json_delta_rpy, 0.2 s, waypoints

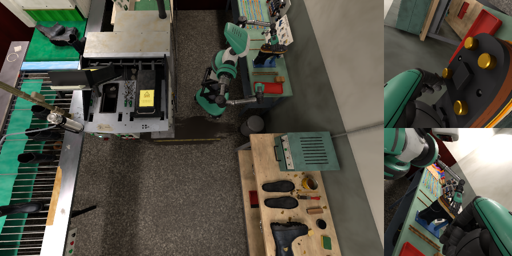R 335 -308 1230, 14 47 -87, -26 87 42, 0, tips 21 44 80, 17 48 124, 6 44 74, -10 40 66, -22 39 60. L 472 399 1048, 44 10 -89, -30 95 -4, 96, tips 15 9 123, 21 -107 124, 4 -106 126, -12 -107 121, -28 -103 103. Base. Camera -19 -1181 2448, -7 26 -96, 95 30 1

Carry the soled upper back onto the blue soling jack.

{"right": {"position": {"x": 0.0, "y": -0.1, "z": -0.1}, "thumb": {"thumb_x": 0.8, "thumb_y": 0.1, "thumb_z": 0.0}, "index": {"index_x": -0.1, "index_y": -0.3, "index_z": 0.2}, "middle": {"middle_x": 0.0, "middle_y": 0.0, "middle_z": -0.1}, "ring": {"ring_x": 0.0, "ring_y": 0.1, "ring_z": 0.0}, "little": {"little_x": -0.5, "little_y": 0.2, "little_z": 0.1}}, "left": {"position": {"x": 0.1, "y": 0.0, "z": 34.7}, "thumb": {"thumb_x": 0.0, "thumb_y": 2.3, "thumb_z": -0.2}, "index": {"index_x": 0.7, "index_y": 0.6, "index_z": 0.2}, "middle": {"middle_x": -0.1, "middle_y": -0.2, "middle_z": 0.0}, "ring": {"ring_x": 0.1, "ring_y": 0.0, "ring_z": 0.0}, "little": {"little_x": -0.2, "little_y": -1.3, "little_z": -0.8}}, "base": {"forward": 0.0, "left": 0.1, "turn_left": 0.0}}
